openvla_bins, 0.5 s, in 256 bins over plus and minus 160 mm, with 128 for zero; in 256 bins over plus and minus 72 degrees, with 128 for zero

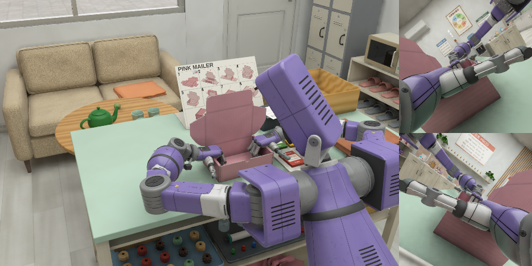R 222 114 1551, -42 86 28, -82 -24 -51, 14, tips 122 1 31, 19 31 95, 3 29 96, -9 34 97. L 88 140 1503, 44 69 58, -81 58 -6, 10, tips 122 -2 32, 20 -31 95, 9 -24 99, -10 -34 97. Base. Camera 1679, -1 -88 -48

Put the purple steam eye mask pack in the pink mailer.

121 77 97 128 127 127 36 128 128 128 128 128 128 128 128 128 128 128 128 132 74 99 127 125 128 25 128 128 128 128 128 128 128 128 128 128 128 128 128 128 128
